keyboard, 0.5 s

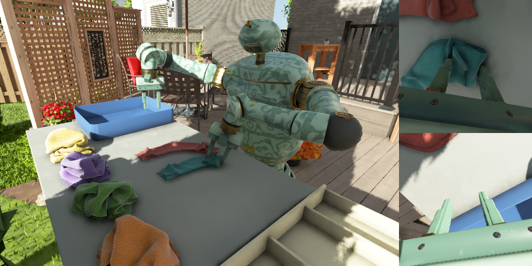R -203 283 962, 0 100 0, -95 0 -33, 46. L 60 407 732, -32 94 10, 90 34 -29, 44. Base. Camera 1232, 0 39 92, 100 -1 0

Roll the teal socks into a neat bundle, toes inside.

L> a4 f2 w2 k3 l10 x13
